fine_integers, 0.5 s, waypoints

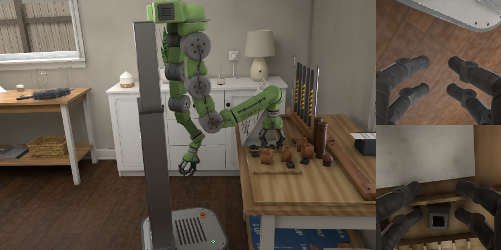R 441 -164 785, 5 11 -99, 93 -37 0, 37, tips 18 -26 147, 18 27 146, -18 28 147, -18 -27 146. L 75 288 459, -36 -2 -93, -88 -33 34, 20, tips 18 18 146, 18 -18 146, -18 -18 146, -18 18 146. Base. Camera -189 -1582 1402, 15 94 -31, 98 -17 -5
44089,-16394,78544,-25462,-17227,-1533,3742,1848,-2602,14664,1842,2739,14624,-1842,2771,14671,-1842,-2748,14648,7517,28818,45914,23559,-16686,-4185,2038,1843,1824,14634,1842,-1814,14637,-1842,-1842,14648,-1842,1836,14648,0,0,0

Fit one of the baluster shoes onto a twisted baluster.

44065,-16363,78414,-25582,-17162,-1460,0,1847,733,13280,1842,-1759,12578,-1842,-2079,12247,-1842,1997,12219,7537,28818,45917,23564,-16709,-4209,2037,1843,1837,14637,1842,-1817,14703,-1842,-1817,14703,-1842,1814,14704,-8,-58,-2
